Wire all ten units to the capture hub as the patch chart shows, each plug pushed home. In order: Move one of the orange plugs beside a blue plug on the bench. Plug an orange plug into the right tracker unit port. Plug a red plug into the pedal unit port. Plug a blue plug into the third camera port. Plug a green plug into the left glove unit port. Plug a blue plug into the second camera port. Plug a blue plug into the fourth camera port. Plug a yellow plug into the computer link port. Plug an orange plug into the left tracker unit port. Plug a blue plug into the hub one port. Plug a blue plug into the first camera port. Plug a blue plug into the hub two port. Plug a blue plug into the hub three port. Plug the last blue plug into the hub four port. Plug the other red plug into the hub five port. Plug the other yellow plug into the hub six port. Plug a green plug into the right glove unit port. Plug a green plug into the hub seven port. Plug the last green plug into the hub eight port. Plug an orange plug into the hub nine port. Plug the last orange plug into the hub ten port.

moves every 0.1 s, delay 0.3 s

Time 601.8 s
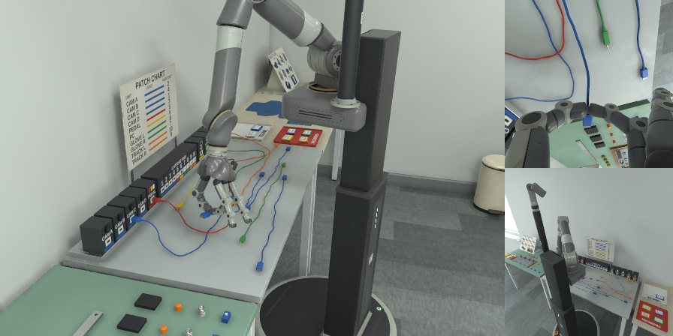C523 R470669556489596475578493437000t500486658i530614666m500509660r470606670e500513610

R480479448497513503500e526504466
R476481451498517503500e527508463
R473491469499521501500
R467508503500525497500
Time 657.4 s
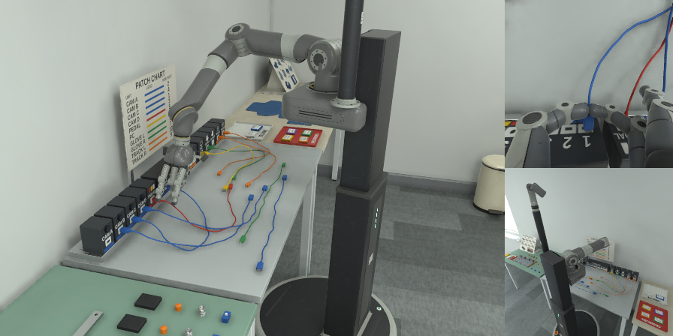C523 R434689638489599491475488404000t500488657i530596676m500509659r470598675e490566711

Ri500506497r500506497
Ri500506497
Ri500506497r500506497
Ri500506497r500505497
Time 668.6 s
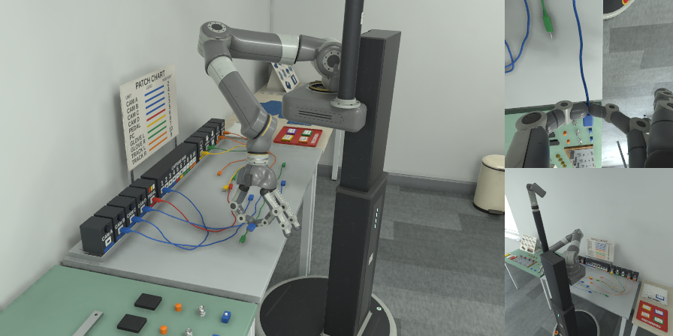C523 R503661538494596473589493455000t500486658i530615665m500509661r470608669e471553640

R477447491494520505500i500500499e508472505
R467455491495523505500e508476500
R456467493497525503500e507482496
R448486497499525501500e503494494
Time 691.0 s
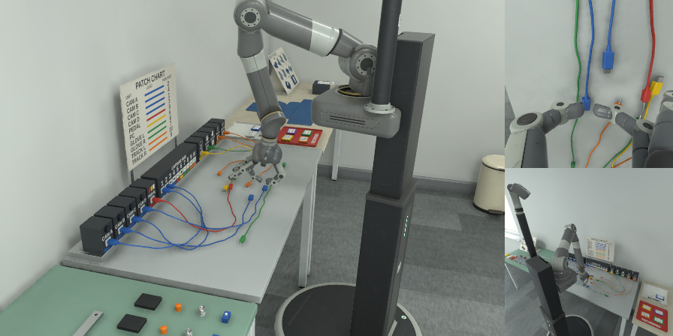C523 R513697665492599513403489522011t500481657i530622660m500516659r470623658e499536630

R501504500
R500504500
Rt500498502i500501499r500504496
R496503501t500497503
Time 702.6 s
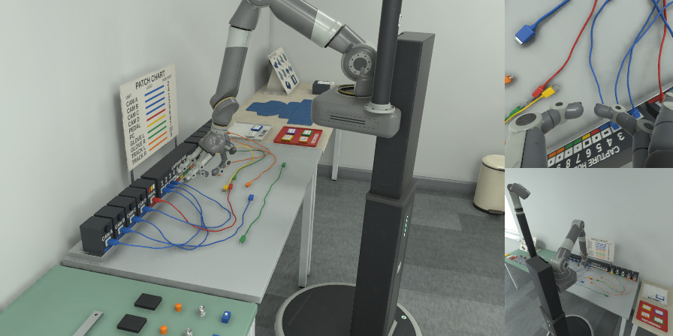C523 R466680651479598500421483441016t500479658i530625657m500519660r470623658e508518648

R548509494501532498500
R545510494501529498500
R536509496500524498500
R528507497500519498500
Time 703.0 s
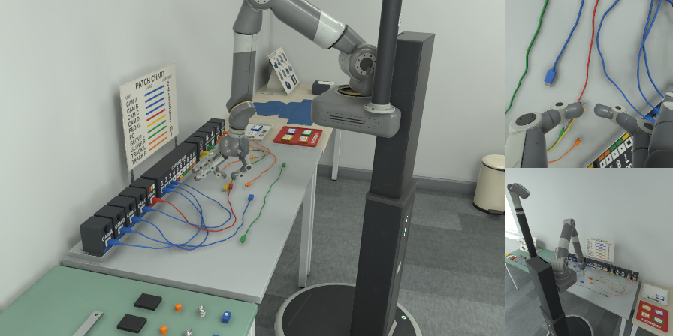C523 R485683649484598508403486482016t500479658i530625657m500519660r470623658e508518627

R519505498500512498500
R512504498500507499500
R507502499500504500500
R504501500499502500500
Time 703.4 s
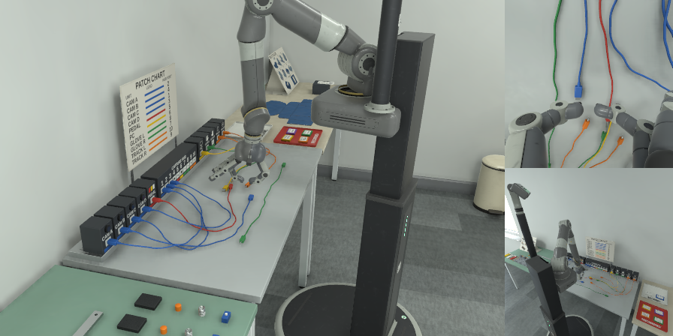C523 R498686648490599512401488512016t500479658i530625657m500519660r470623658e507521621

hold
R500500500500500499500
hold
hold
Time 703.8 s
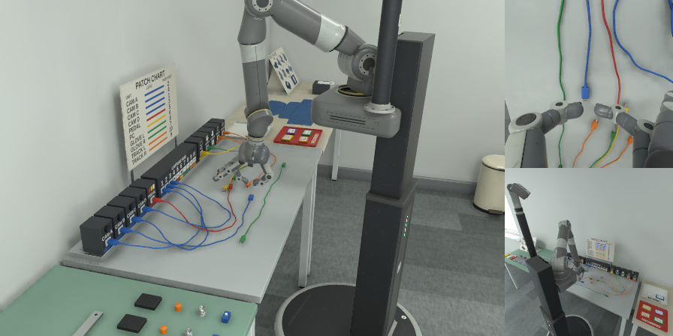C523 R501687648490599512402488517016t500479658i530625657m500519660r470623658e507521621

R499510495
R498520491500499501500
R498528490
R498530492
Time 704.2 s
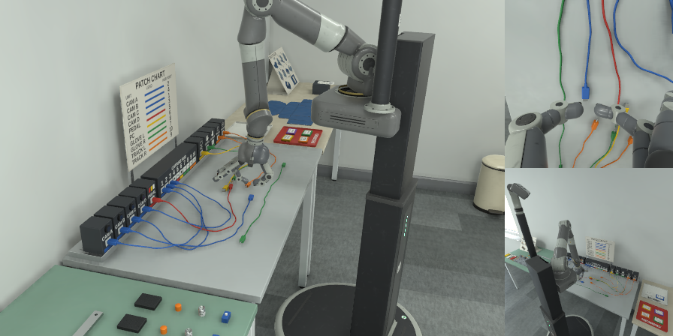C523 R500688647491599512402489517016t500479658i530625657m500519660r470623658e506523620

R499524497
R501515500
R501508501
R500504502
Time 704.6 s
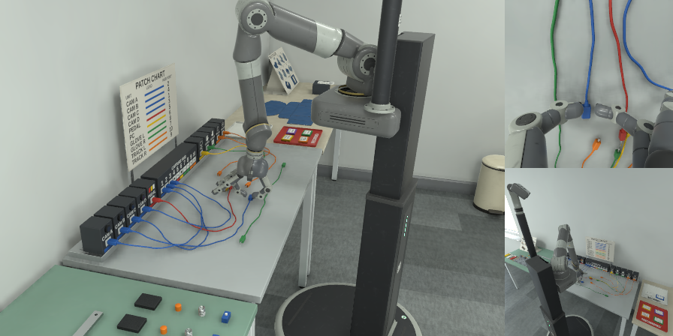C523 R499700644491599512402489516016t500479658i530625657m500519660r470623658e501535615

R500502502
hold
R500501500
hold
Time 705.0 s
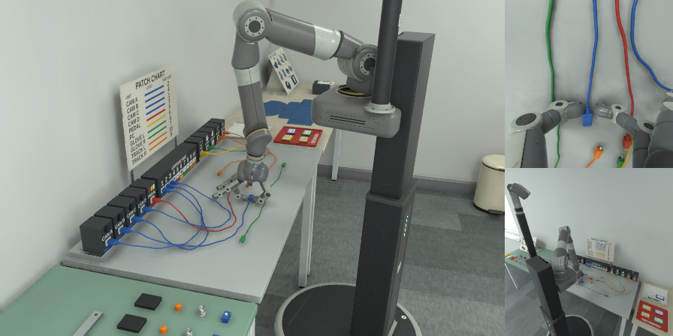C523 R500703644490599512402489516016t500479657i530625657m500519660r470623658e500538615

hold
Rt500504501m500495500r500501499
hold
Rm500495500
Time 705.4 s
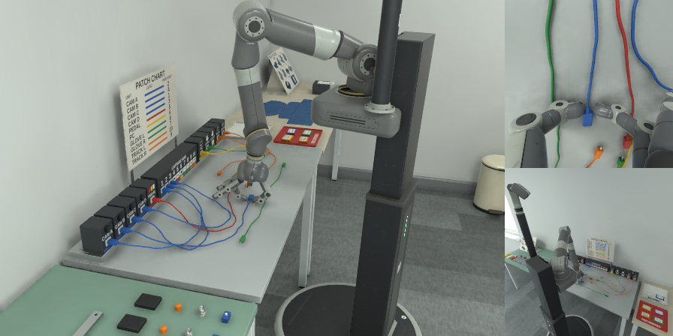C523 R500703644490599512402489516016t500480657i530625657m500519660r470623658e500538615

Rt500503501m500495500r500502498
Rt500503501m500495500
Rt500503500m500495500
Rt500504500m500495500
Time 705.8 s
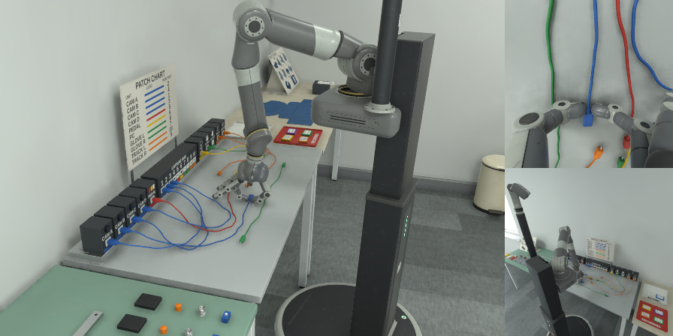C523 R500703644490599512402489516006t500484658i530625657m500513660r470622659e500538615

Rt500499500m500499500
Rt500502499i500499501m500496498r500502498
Rt500503498i500496504m500494496r500499501
R500495500500499500500i500494505r500497502
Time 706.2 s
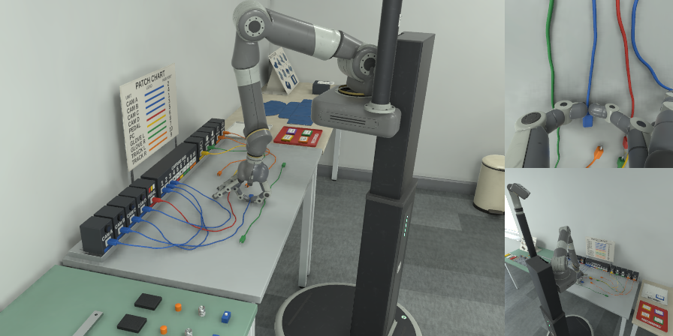C523 R500703644490599512402489516000t500486658i530625657m500509661r470622660e500538615

R499483500i500493506r500496503
R493472501500493501500i500493505r500496503
R483465502500483501500t500502499i500493505m500496498r500492506
R472464503499474502500t500503499i500494504
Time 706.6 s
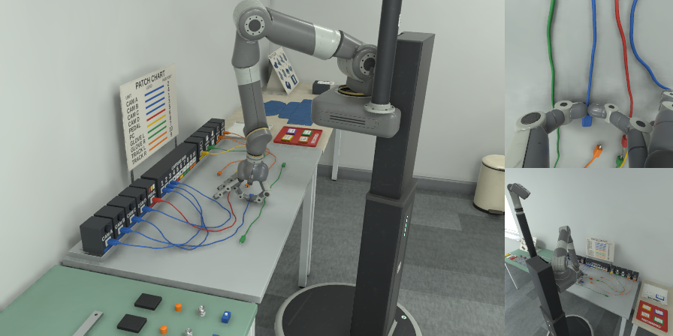C523 R499699644490599512402488515000t500486658i530619662m500508660r470618663e502534615

R464468503499467502500i500492505m500495497r500493505
R463475503499466502500t500504498i500492505m500494497r500494504
R466482503499469502500i500492505r500494504
R469486503498472502500t500505498i500492505m500492496r500495503
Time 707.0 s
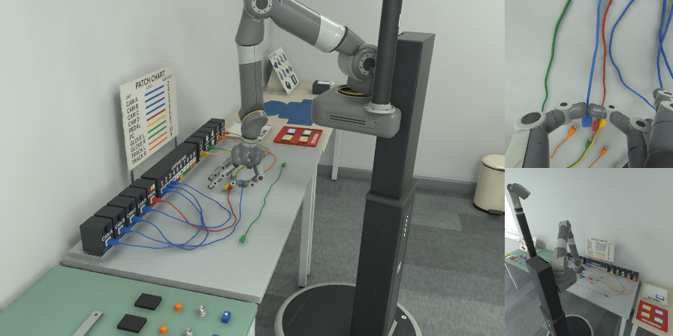C523 R488684644484598506404485477000t500486658i530611667m500508660r470611668e508519624

R473490503498477501500i500492504r500496502
R478496503499482501500t500505497i500494503r500497502
R480500502499484501500i500495502r500496502
R481501500498484501500i500496502
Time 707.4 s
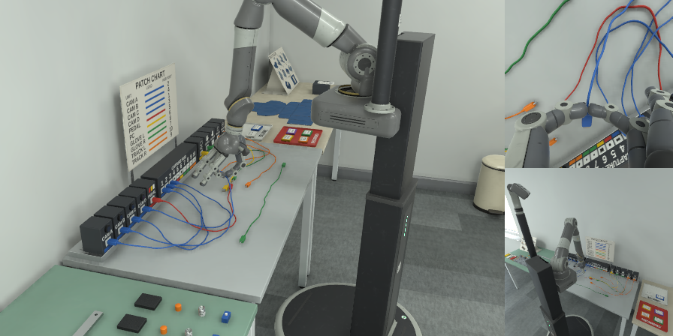C523 R474678645481598497423483439000t500486658i530601674m500508660r470604672e510514644

R480500502498484501500
R478502505498483501500r500498501e510524563
R474506505498481501500
R471509505497480500500e510544561
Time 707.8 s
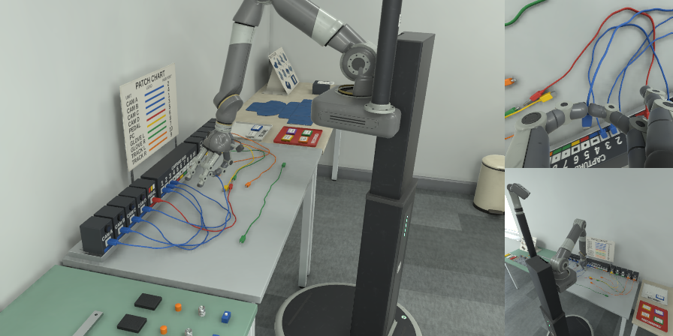C523 R465678646481598491441481421000t500486658i530596676m500508660r470600674e512518666

R469511512497482501500e511548555
R468515524498485501500e507548540
R471517529499490501500e503542525
R478515526e502531515
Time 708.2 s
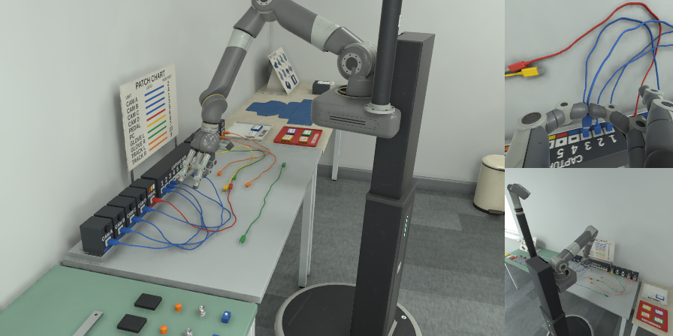C523 R452681649484597483466478408000t500486658i530595676m500508660r470599675e516536692

R487511520500499501500e501519508
R492506513t500504498m500493496r500499500e500509503
R496504507t500503498i500501499m500495497
R498502503t500502499i500505497m500496498r500502499
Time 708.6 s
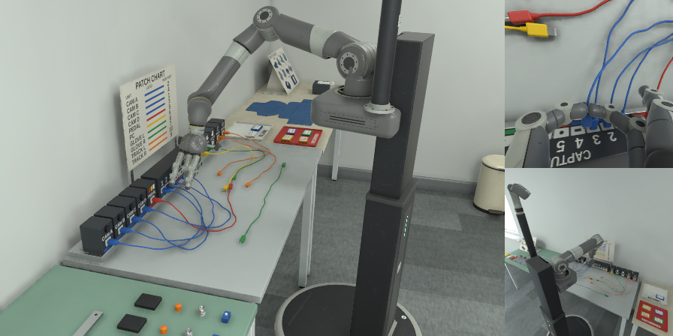C523 R442687661486597480475477406000t500486658i530595676m500508660r470599675e517551700

Ri500508496r500505497
R500500501i500509496r500507496
Ri500507497
R500500500i500504498r500504497
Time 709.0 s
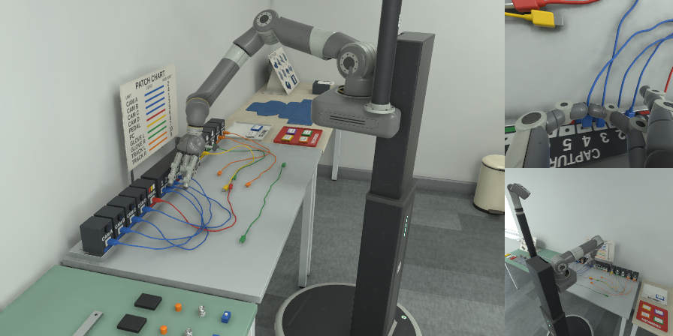C523 R441689663485597481475477406000t500486658i530599674m500508660r470600674e517552701

hold
Ri500505497r500505497
Rr500505497
Ri500505496r500505497
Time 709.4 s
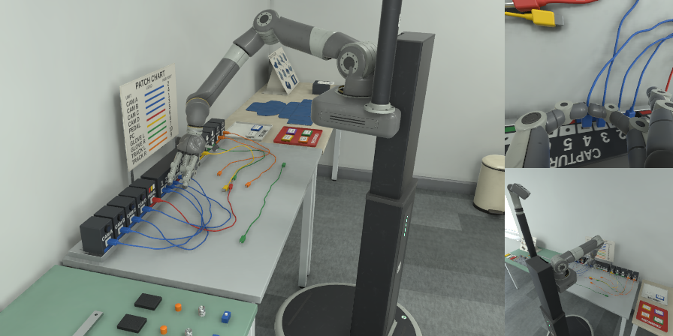C523 R441689663485597481475477406000t500486658i530606671m500508660r470605671e517552701

Ri500505496r500505496
Ri500505496r500505496
Ri500505496r500505496
Ri500505496r500505496
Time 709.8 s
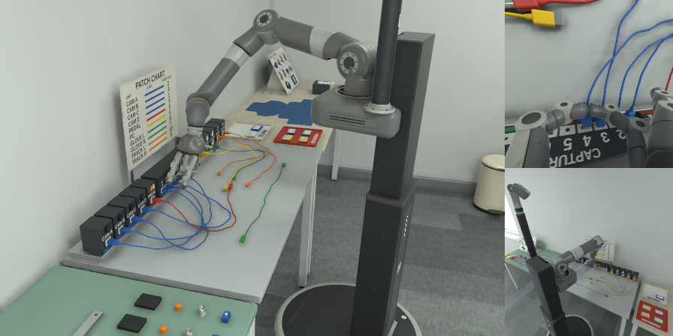C523 R441689663485597481475478406000t500486658i530611667m500508660r470611667e517552701

hold
hold
hold
R500500501500499499500
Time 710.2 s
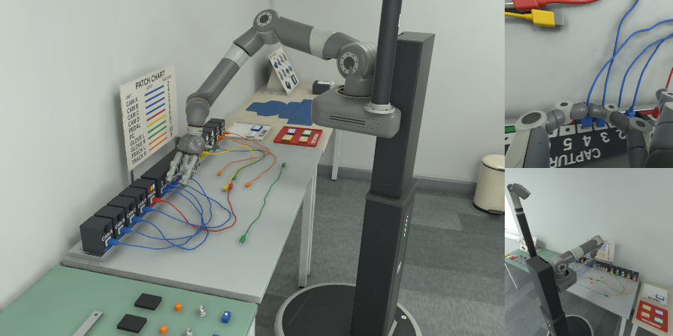C523 R441689663485597481475477406000t500486658i530617663m500508660r470617662e517552701

R499501503500497499500
R498503504500496499500
R498503504501497498500
R497503503501498499500
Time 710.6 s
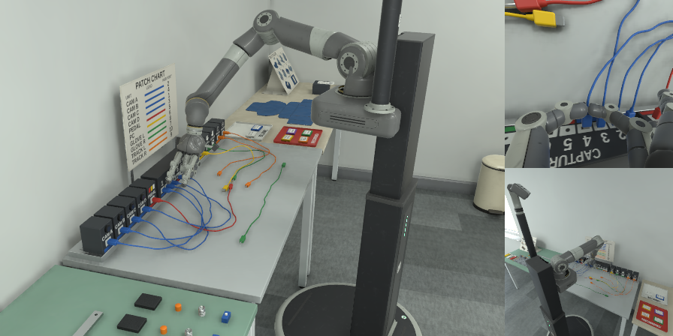C523 R440689663487597480477478405000t500486658i530618662m500508660r470617662e517553701

R496503501
R497503500
R497503501
R497503500
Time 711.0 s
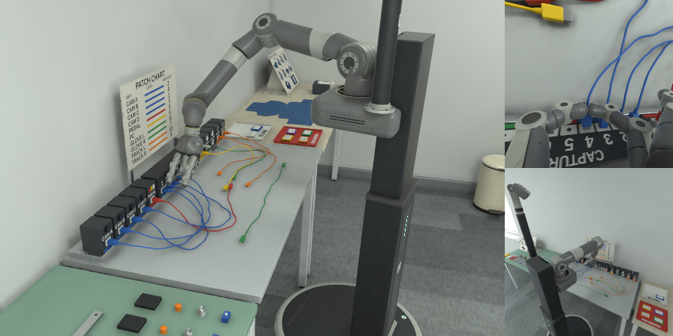C523 R439690664489597481480479404000t500486658i530618662m500508660r470617662e516556700

R497501500502500499500
R497499501504500499500
R496498500505500501500
R496497498506500503500
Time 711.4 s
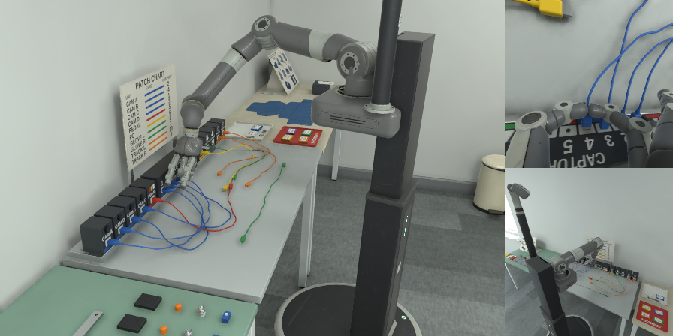C523 R438692664489598482480480404000t500486658i530618662m500508660r470617662e515557699

R495497498506500504500
R494498498506500504500i500504497r500501500
R494499500502500504500
R493499501494499503500r500501499
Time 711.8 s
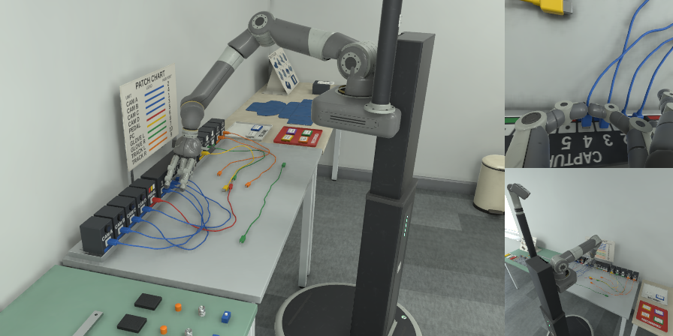C523 R437691664486599490480487403000t500486659i530618662m500508660r470617662e512552694

R492499503490499503500i500503498r500503498
R490500504491499503500i500503498
R490499502494499502500i500503497r500502499
R491499500
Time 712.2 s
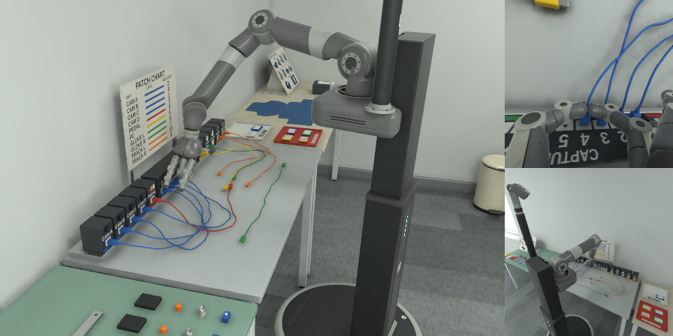C523 R437691664483597485480481404000t500485659i530622659m500508660r470619661e514554698

hold
hold
R497500500t500502499i500502498m500497499r500503498
R501500499t500501500i500502499m500499500r500501499
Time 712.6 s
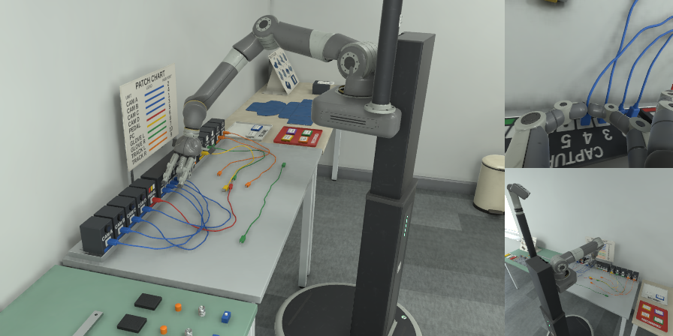C523 R435691664482596480481476405000t500485659i530621660m500508660r470621660e516557701

R501500499t500499500m500501500r500499501
Rt500497500i500502498m500503500r500498501
Rt500496500i500501500m500504500
R501498500t500495500i500501500m500506500
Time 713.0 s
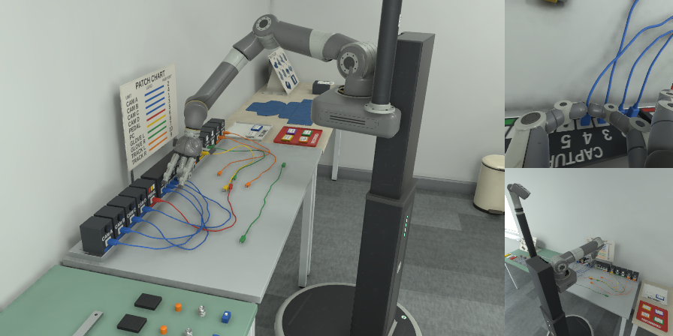C523 R436691664481596480481476405000t500485659i530621660m500508660r470622659e517557701

R506487499500504500500t500492500i500501499m500508500r500502498
R512476498500509499500t500494499i500502498m500507500r500503498
R520479496501517499500t500499499e497455480
R525489495502525498500t500502499i500502498r500502499e486446456
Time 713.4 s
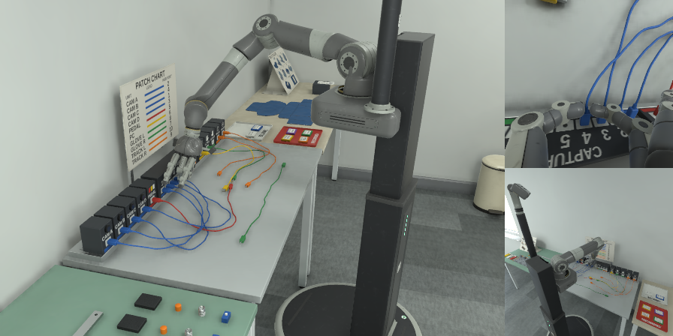C523 R437689664480596480479476405012t500479659i530622660m500514660r470621659e517554701

R527492495503528497500e482449443
R528493496503530497500e483458438
R529496497502531497500e484468435
R530498497502532496500e487477435
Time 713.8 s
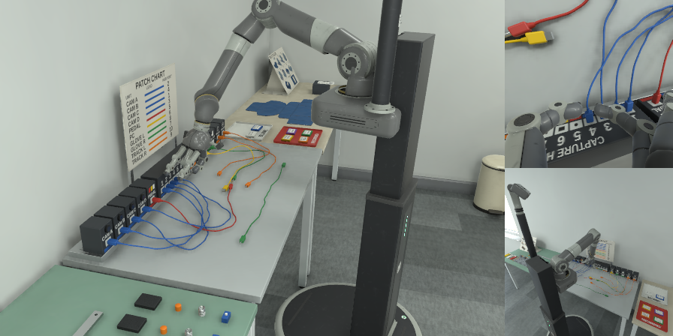C523 R447682662478597489448479417017t500478657i530624657m500518660r470625657e513532685

R531501496502534496500e489485438
R533504495502535496500
R534507495502535495500
R533510495501535495500
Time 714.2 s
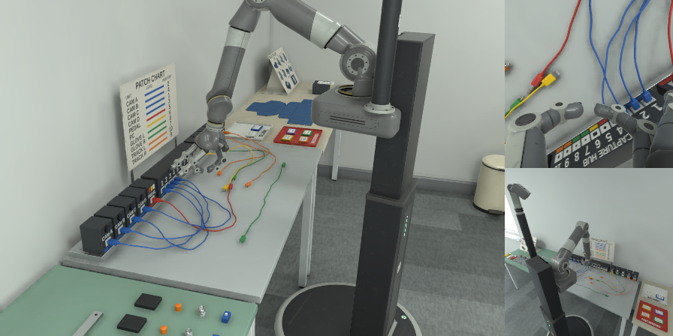C523 R461681661480598502413483454017t500479657i530624657m500519660r470625657e508521658

R528510496500530496500
R522509497500522497500
R515506498500515498500
R509503498500509498500
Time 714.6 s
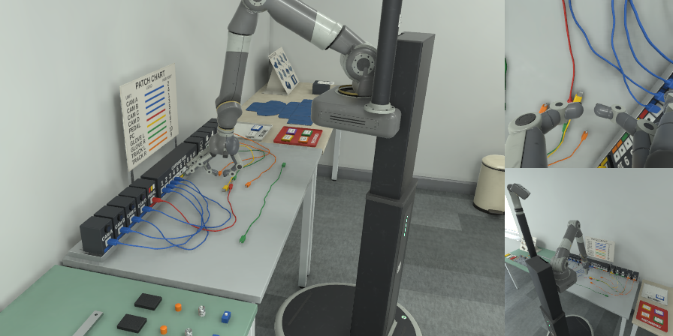C523 R475685659489599511401489503017t500479657i530624657m500519660r470625657e506521642

R505502499500505499500
hold
hold
R501500500
